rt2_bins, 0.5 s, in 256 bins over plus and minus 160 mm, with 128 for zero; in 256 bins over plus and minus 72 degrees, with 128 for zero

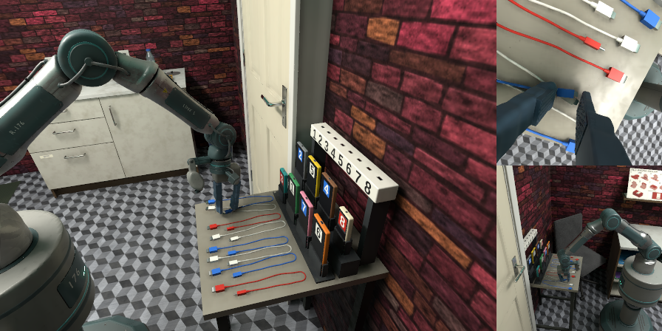R 594 120 764, -11 -18 -98, -98 -15 14, 32. Base. Camera 559 -602 1360, 15 84 -52, 97 -22 -6

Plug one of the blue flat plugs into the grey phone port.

0 137 131 134 136 127 50 166 128 128 128
